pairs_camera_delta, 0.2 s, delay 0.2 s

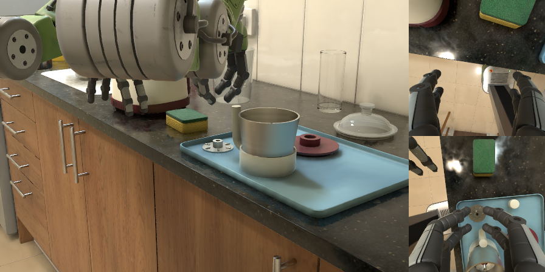R 21 -85 980, -12 86 49, 86 -16 49, 21, tips 19 -18 147, 18 19 147, -18 18 147, -18 -18 147. L -189 -73 1080, 1 95 30, 68 22 -70, 126, tips 18 74 147, 18 -74 147, -18 -74 147, -18 74 147. Base. Camera 333, -1 -95 -30

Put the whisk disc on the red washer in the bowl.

R: position x=-7 y=+31 z=+19 rotation rx=+0.6 ry=-1.4 rz=-0.7 grip=-1 thumb thumb_x=+0 thumb_y=+0 thumb_z=+0 index index_x=+0 index_y=+0 index_z=-1 middle middle_x=+0 middle_y=+0 middle_z=+0 ring ring_x=+0 ring_y=+0 ring_z=+0 | L: position x=+0 y=+0 z=-1 rotation rx=-0.1 ry=-0.1 rz=+0.0 | base forward=+0 left=+0 turn_left=+0.0
